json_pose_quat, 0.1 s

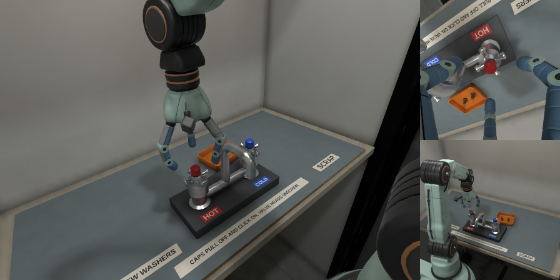R 350 72 190, 0 0 -100, 85 53 0, 83, tips 0 -50 146, 43 24 147, -43 25 147. Base. Camera -1 254 456, 72 -47 -51, -58 -81 -8
{"arm": {"position": [0.350, 0.072, 0.190], "rotation": [0.002, 0.487, 0.874, 0.000], "gripper": 0.083, "thumb": [0.000, -0.050, 0.146], "index": [0.043, 0.024, 0.147], "middle": [-0.043, 0.025, 0.147]}, "base": [0.000, 0.000, 0.000]}

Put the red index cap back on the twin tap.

{"arm": {"position": [0.345, 0.072, 0.239], "rotation": [0.001, 0.487, 0.873, -0.001], "gripper": 0.090, "thumb": [0.000, -0.053, 0.146], "index": [0.046, 0.027, 0.146], "middle": [-0.046, 0.027, 0.146]}}
